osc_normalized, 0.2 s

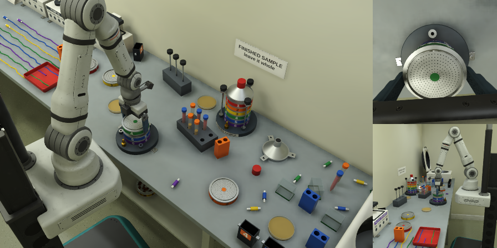R 354 107 98, 0 0 -100, 19 -98 0, 107. Base. Camera -146 -852 1203, 43 54 -72, 79 -62 0

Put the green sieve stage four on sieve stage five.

[0.000, -0.002, -0.045, 0.000, 0.000, 0.000, -0.77, 0.000, 0.000, 0.000]
